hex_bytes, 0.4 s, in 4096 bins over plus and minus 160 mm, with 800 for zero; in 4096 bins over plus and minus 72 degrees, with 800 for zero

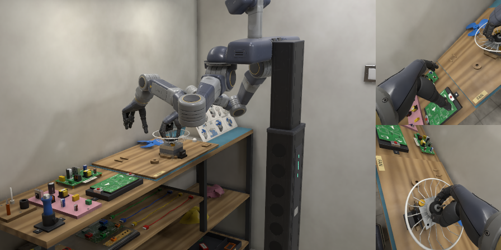R -89 551 1946, 1 100 -1, -99 1 -12, 34, tips 15 23 124, 24 72 125, 6 73 125, -10 40 62, -21 39 56. L -220 436 1690, 0 100 0, 71 0 -71, 96, tips 15 12 123, 24 -106 124, 6 -106 125, -10 -40 66, -21 -39 59. Base. Camera 1476, 0 24 97, 100 2 0

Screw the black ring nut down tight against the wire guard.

8008058027FD7FFD01CD780080080080080080080080080080280A7DC7F98007EC7FB7FE803800800800000800800800800800800800800800800800800800800800800800800
